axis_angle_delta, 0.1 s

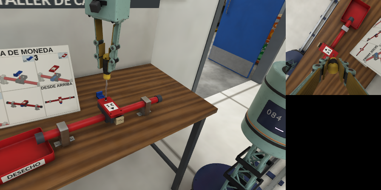R 665 -461 1105, 0 0 -100, 44 -90 0, 32. Base. Camera 980 128 1420, -55 -63 -55, -80 59 12

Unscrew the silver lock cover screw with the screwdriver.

position: -0.2 0.2 -0.5; rotation: 0.00 0.00 1.00 21.0; gripper: 0.0
base: 0.0 0.0 0.0
